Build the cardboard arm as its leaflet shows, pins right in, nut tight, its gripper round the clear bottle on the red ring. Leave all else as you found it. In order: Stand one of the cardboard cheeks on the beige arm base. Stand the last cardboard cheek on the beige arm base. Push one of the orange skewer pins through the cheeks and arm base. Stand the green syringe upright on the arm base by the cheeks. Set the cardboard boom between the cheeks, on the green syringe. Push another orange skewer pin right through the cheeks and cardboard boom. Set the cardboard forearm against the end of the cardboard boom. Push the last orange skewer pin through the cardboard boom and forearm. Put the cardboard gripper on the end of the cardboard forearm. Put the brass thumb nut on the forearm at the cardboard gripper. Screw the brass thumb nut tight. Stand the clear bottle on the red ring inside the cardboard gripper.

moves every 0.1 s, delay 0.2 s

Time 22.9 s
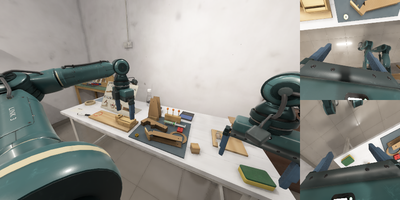C521 R564567298500600501430500572110e601538238 L467562359500600500571500429110e405520318 E546521

hold
E490504
E466513
E433525
E402536
E381544
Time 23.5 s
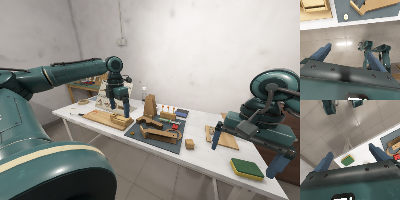C523 R558567304500600501425500566110e600538247 L457562356500600500576500435110e398519310 E541523

E377545
E389541
E419530
hold
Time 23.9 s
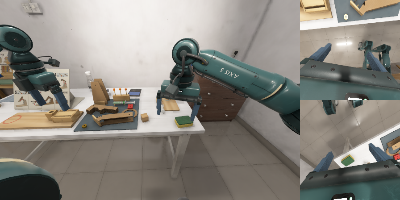C533 R515563324500600501402500522110e579534294 L400558322500600500598500479110e371515253 E512533

hold
hold
hold
hold
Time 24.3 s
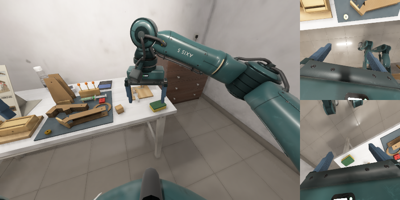C538 R494561326500600501400500501110e563532311 L383556299500600500600500500110e368514227 E500538

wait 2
R500499500 L500499500
R500493500e500493500 L500493500e500493500
R500485500e500484500 L500485500e500484500
R500478500e500479500 L500478500e500479500
R500475500e499477500 L500475500e501478500
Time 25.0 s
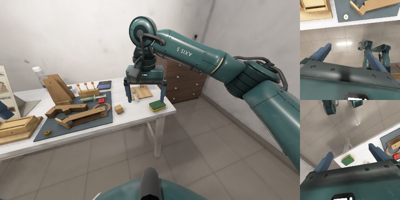C538 R494561326500600501400500500110e563533311 L383555299500600500600500501110e369514226 E500538

R500477500e499479500 L500477500e501480500
R500480500e500481500 L500481500e500481500
R500483500e500482500 L500483500e499481500
R500487500e501483501 L500486500e499482500
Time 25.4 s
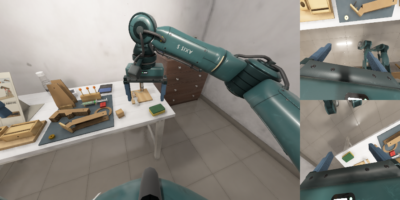C538 R494559326500600501400500500110e562532311 L383554299500600500600500501110e369514226 E500538

R500494499
R500499500
hold
hold
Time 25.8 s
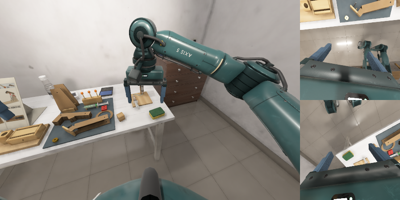C538 R493561326500600501400500500110e563532311 L383556299500600500600500501110e368514226 E500538

hold
hold
R499500499
R498500497499500501500
R496500495497500503500e501499500
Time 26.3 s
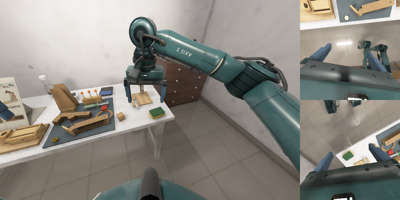C538 R494561326500600501400500500110e563532311 L383556299500600500600500501110e369514226 E500538

R494500493496500505500e505496499
R491500490495500506500e504497499
R489500487493501507500e505499499
R487499485491501509500e506499499
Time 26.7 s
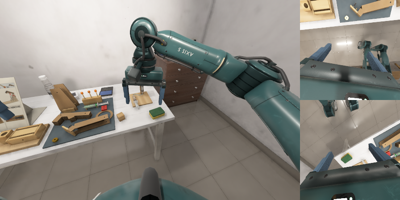C538 R491561323494600496400494500110e563531311 L383556299500600500600500501110e368514226 E500538

R486497482490502510500e506498499
R484495479488503511500e506498499
R482492477486503513500e509497498
R481488476484505514500e509497498
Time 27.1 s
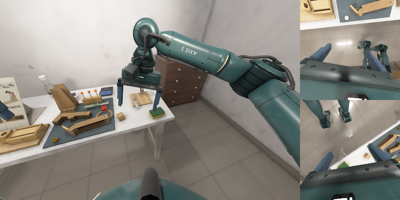C538 R485560316481597483402481504110e565531310 L383556299500600500600500501110e368514226 E500538

R480484474482507514500e508496498
R479479475480508515500e510494497
R478475477478510515500e511496497
R479470480476512515500e511497497
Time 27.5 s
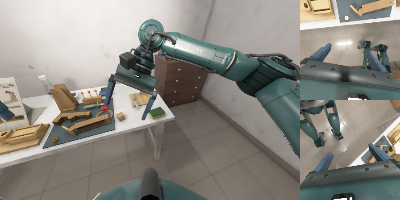C538 R477555305459583463409464519110e569529309 L383556299500600500600500501110e368514226 E500538

R480465485475514515500e512496496
R480461491472516514500e512497496
R482459499470518513500e512497496
R483457508468521512500e513495495
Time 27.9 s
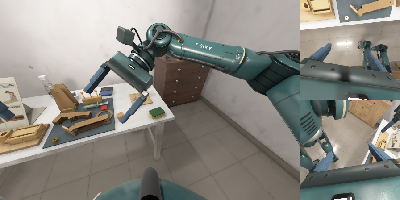C538 R467540297434554447425458550110e574527308 L383556299500600500600500501110e368514226 E500538

R486458517467522511500e514495494
R490461527466524510500e514496494
R494466536464525508500e515498494
R499472544463526507500e514498494
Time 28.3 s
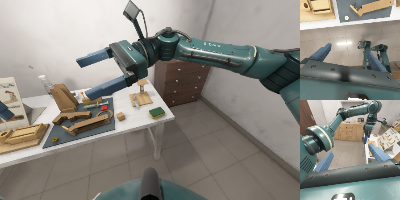C538 R461522302412515455453481586110e579524306 L383556299500600500600500501110e368514226 E500538

R506478552462528506500e515498493
R515485561461530504500e518498491
R524493567463532503500e518497490
R534501569465533502500
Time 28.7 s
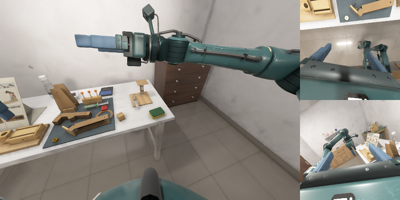C538 R461510323401490494491533594110e586523303 L383556299500600500600500501110e368514226 E500538

R544510567466534501500e518492487
R552518560467534500500e518495487
R557526550467533499500e517494486
R561532539467531499500e515493486
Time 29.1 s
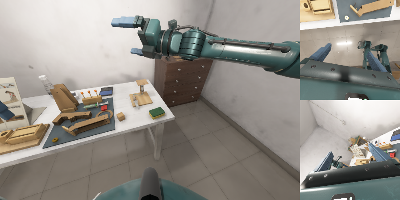C538 R478512352412499547529577557110e594520297 L383556299500600500600500501110e368514226 E500538

R564535527467530499500e516494485
R564537514468529498500
R563539503468528497500
R559537493469525497500
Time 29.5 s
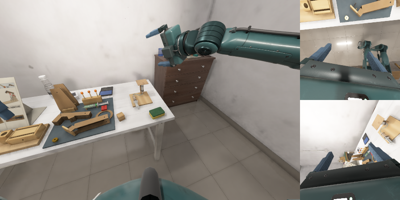C538 R505527368441532574543590495110e601518291 L383556299500600500600500501110e368514226 E500538

R555535483471523497500
R553532476472521497500
R547528471473519496500e510496487
R542523468474517496500e508495488
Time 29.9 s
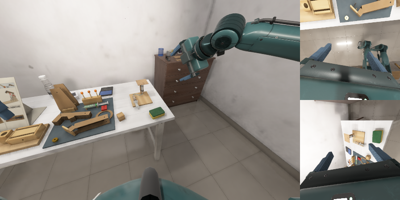C538 R531543363470568567534574441110e608517285 L383556299500600500600500501110e368514226 E500538

R538519465475515496500e508497489
R534514464477513496500e507499490
R530510465479512496500e507499490
R524507467482510497500e506499491
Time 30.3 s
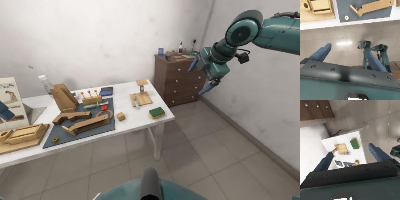C538 R549553348488590542518543412110e612516279 L383556299500600500600500501110e368514226 E500538

R520505470484508497500
R518503472485506497500
R515501476487505498500
R511499480490504498500
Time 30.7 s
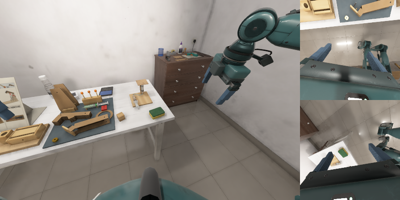C538 R559556334497598517506517402110e615516275 L383556299500600500600500501110e368514226 E500538

R508499485492502498500
R506499489494502499500
R504500493496501499500
R502500497
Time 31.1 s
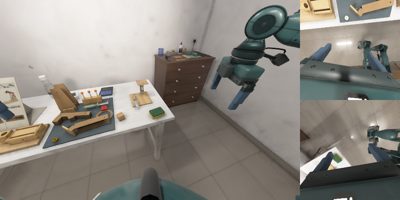C538 R564556326499600502501503400110e617516273 L383556299500600500600500501110e368514226 E500538

R500500499499500500500
R500500500
hold
hold
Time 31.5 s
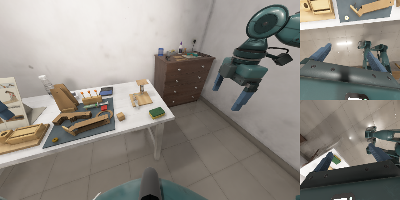C538 R565556324500600500500500400110e617517273 L383556299500600500600500501110e368514226 E500538

hold
L500501500500501499500
L500502500501501498500
L501504500501502497500
L502506501501503496500
L502508502502504495500e496512499
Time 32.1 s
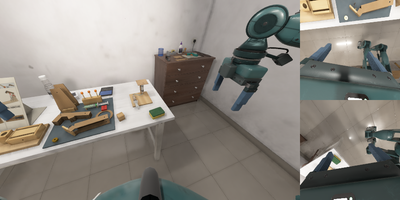C538 R565556324500600500500500400110e617517273 L383556299502600501600498500110e368515226 E500538

L503509502503506494500e495517499
L505510503503507493500e494520501
L507510505503508493500e494520503
L510511507504510493500e495520506
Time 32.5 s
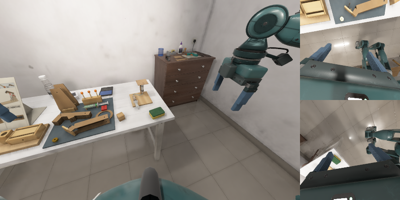C538 R565556324500600500500500400110e617517273 L384559300510599503599491493110e366520225 E500538

L513512509504512492500e495522508
L517511512505513491500e495524511
L520510514506514492500e496522514
L523508515506516493500e497520517
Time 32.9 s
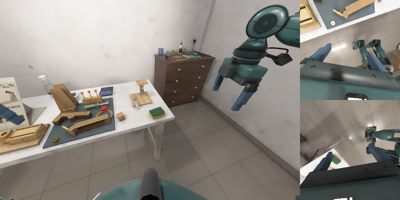C538 R565556324500600500500500400110e617517273 L388564303522597506595480477110e364529227 E500538

L526506516506518494500e498518521
L529504517507519494500
L531502517507520495500e501513526
Re500498500 L531499516507521497500e503508528
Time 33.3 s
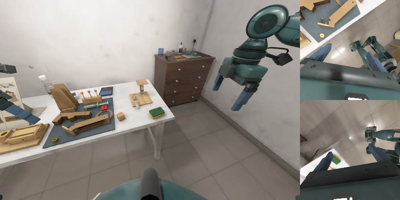C538 R565556324500600500500500400110e617517273 L398568309534594508584473453110e363538235 E500538

Re500501500 L531498515506521500500e504502530
Re500503500 L531496514506522502500e506498532
Re500501500 L529495512505522504500e507493531
L525495509504520505500e508489528
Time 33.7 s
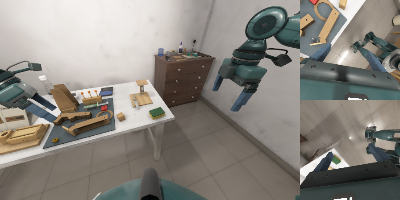C538 R565557324500600500500500400110e617517273 L412568316540591505564476427110e364543247 E500538

L522494507504519506500e509486525
L519493506503518507500e509483522
L516491506503516509500e511480522
L512491505504515509500e510478516
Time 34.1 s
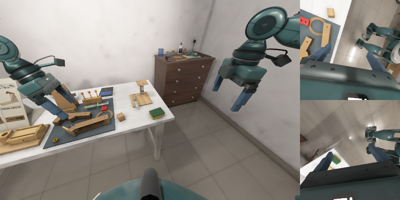C538 R565557324500600500500500400110e617517273 L423566321534594499539485409110e367539260 E500538

L509491503503514509500e510477513
L507491503503512509500e510478511
L505492503503510509500e510479509
L502492502502508509500e509480506
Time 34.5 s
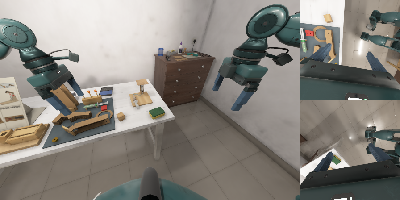C538 R565556324500600500500500400110e617517273 L429562323520598497518494402110e372528268 E500538

L501492502501507508500e508483505
L500493502501505506500e507485503
L499495501501504505500e505488501
L499496501501503504500e503492500
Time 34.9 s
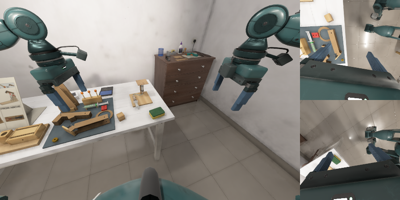C538 R565556324500600500500500400110e617517273 L430558324506600499505498400110e376520271 E500538

Le502495500
L500499500500501501500
hold
hold
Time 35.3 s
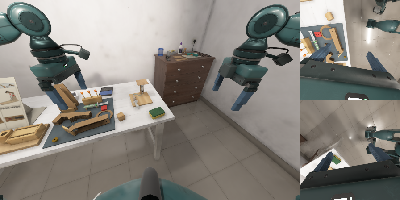C538 R565556324500600500500500400110e617517273 L430556324500600500501500400110e377516271 E500538

R499500500500500500495
R491501502
R481503504500500500491e490492510
R469506506e483489517
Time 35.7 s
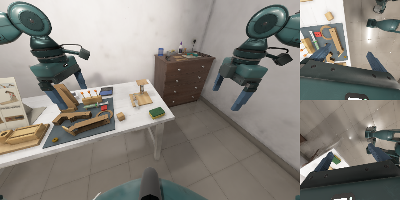C538 R565556324500600500500500400105e617517273 L430556324500600500500500400110e378516271 E500538

R459507507500500500487e476489524
R452508509e470489528
R448509510500500500484
R448509510
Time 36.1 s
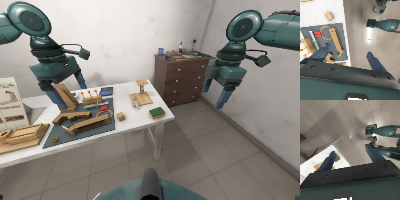C538 R552558327500600500500500400087e610513280 L430556324500600500500500400110e378516271 E500538

R447509510501500500485
R446509510e456495525
R447509510500500500485e454496522
R447509511e453500520
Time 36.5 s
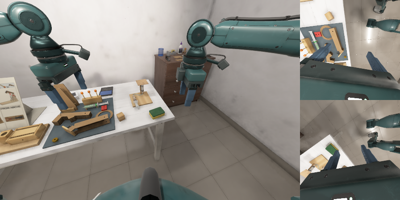C538 R528562331500600499500499400062e593510293 L430556324500600500500500400110e378516271 E500538

R448509511500499501487e453503517
R452508509
R458507508501500500495
R470505506
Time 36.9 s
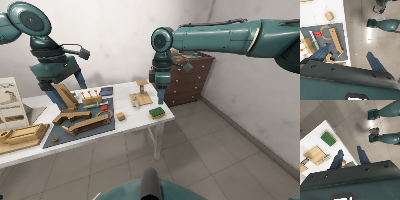C538 R505566336501600499501499400038e572509302 L430556324500600500500500400110e378516271 E500538

R480504504
R490501503
hold
hold
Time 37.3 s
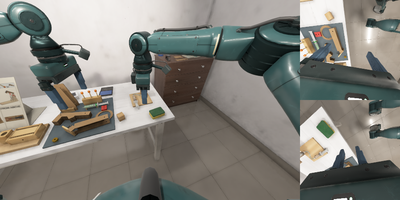C538 R490569338501600499501499400033e558512306 L430556324500600500500500400110e378516271 E500538

hold
hold
B502503502
B505507503
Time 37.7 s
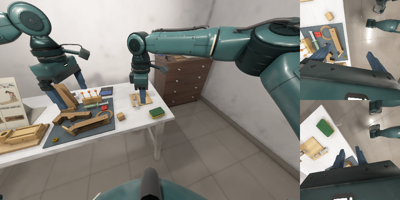C538 R490569338500600499501499400033e557512306 L430556324500600500500500400110e378516271 E500538

B507511505
B509514507
B511517508
B513519509
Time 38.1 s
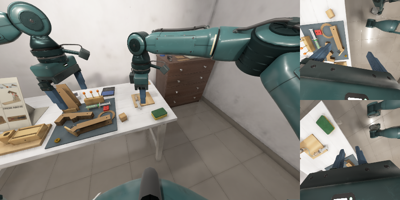C538 R490569338500600499501499400033e558512305 L430556324500600500500500400110e378516271 E500538

B515522511
B517525513
B518528514
B520531515
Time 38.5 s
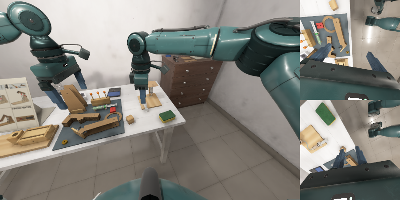C538 R490569338500600500501500400033e558512305 L430556324500600500500500400110e379516271 E500538

B522533516
B522534516
B523536517
B524537518
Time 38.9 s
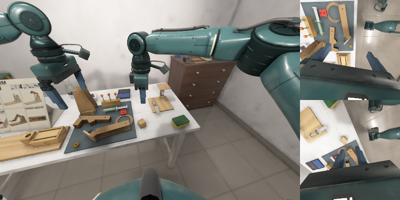C538 R490569338500600499501499400033e559512304 L430556324500600500500500400110e380516271 E500538

B525538519
B525538519
B525538519
B525539519
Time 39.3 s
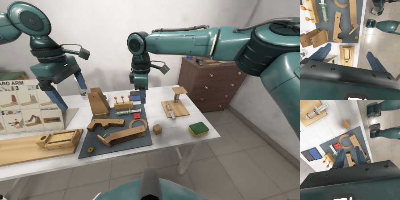C538 R490569338500600499501499400033e560512304 L430556324500600500500500400110e380516271 E500538

B525538518
B525538518
B524537518
B523536518
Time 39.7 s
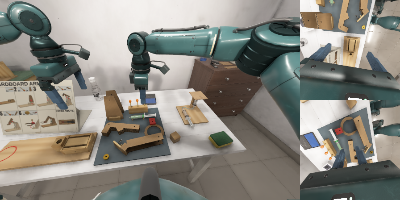C538 R490569338501600499501499400033e560512304 L430556324500600500500500400110e380516271 E500538

B522534517
B521532516
B520530515
B518527513
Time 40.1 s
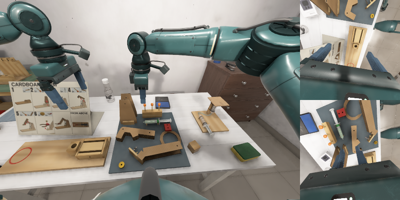C538 R490569338501600499501499400033e559512304 L430556324500600500500500400110e380516271 E500538

B516525512
B515522511
B513519510
B510516508
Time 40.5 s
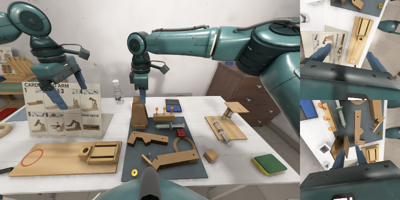C538 R490569338501600499501499400033e558512305 L430556324500600500500500400110e379516271 E500538

R501500499 B508513506
B507509504
B505506503
hold
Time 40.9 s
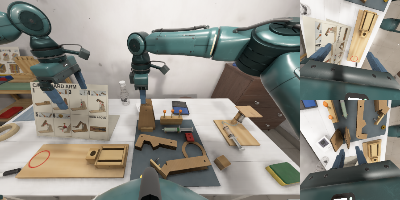C538 R490569338501600499501499400033e558512305 L430556324500600500500500400110e378516271 E500538

hold
hold
hold
hold
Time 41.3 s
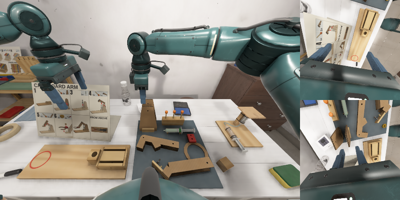C538 R490569338500600500501500400033e557512306 L430556324500600500500500400110e377516271 E500538

hold
hold
R506503502
R511507504501500501500
R509511504
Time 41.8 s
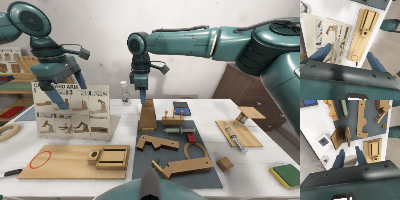C538 R490569338500600500501500400033e557512306 L430556324500600500500500400110e378516271 E500538

R503513502
R500509500
hold
hold
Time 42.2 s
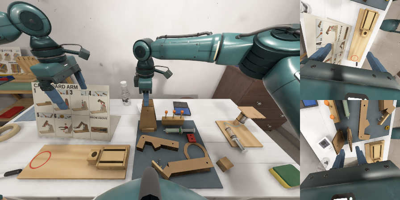C538 R493574340500600500501500400033e560514306 L430556324500600500500500400110e378516271 E500538

R500500500
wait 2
R501509500
R502518500
R502524500
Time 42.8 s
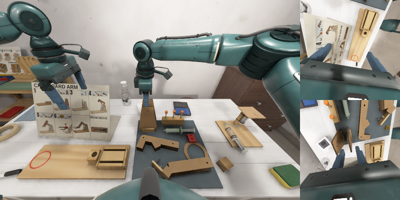C538 R493574340500600501501501400033e561515307 L430556324500600500500500400110e378516271 E500538

R501526500501500500500e501509503
R500523500e500507502
R500518500e500507502
R500510500e500504501
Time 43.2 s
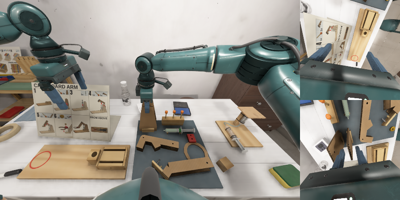C538 R494585339500600501501501400033e561519308 L430556324500600500500500400110e378516271 E500538

hold
hold
R500500500500500500466
R500500500
hold
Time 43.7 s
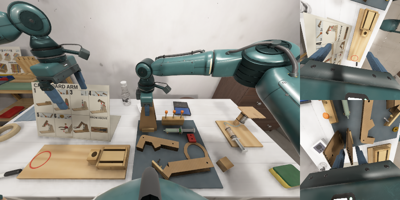C538 R494589339500600501501501400033e561521309 L430556324500600500500500400110e378516271 E500538

hold
hold
hold
hold
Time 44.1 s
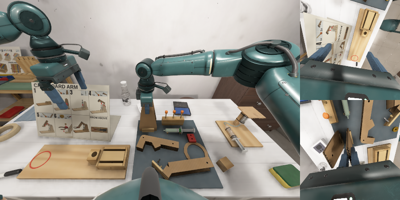C538 R494589339500600501501501400006e561521309 L430556324500600500500500400110e378516271 E500538

hold
R500494500 L508502504500500500495
R500487500 L517503508500500500485
R500484500 L528505513
R500485500 L537507517500499500481
